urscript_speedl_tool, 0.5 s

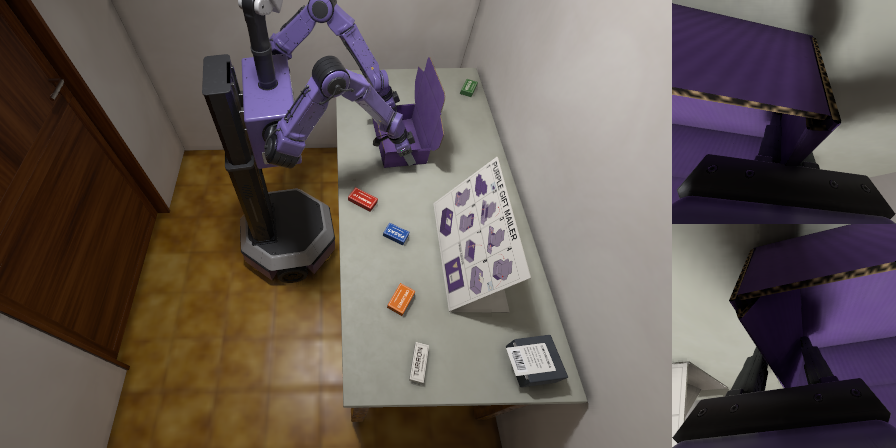R 278 1146 1037, 45 89 4, -11 2 99, 47. L 245 1168 1293, 44 90 5, -12 0 99, 13. Base. Camera 1193, -1 85 53, 100 1 0

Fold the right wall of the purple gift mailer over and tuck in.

speedl(in_tool([0.017, -0.011, 0.034, 0.17, 0.00, 0.00]), a=5) # right
rq_move(158) # right
speedl(in_tool([0.000, 0.000, 0.000, 0.00, 0.00, 0.00]), a=5) # left
rq_move(231) # left
set_base([0.000, 0.000, 0.000])
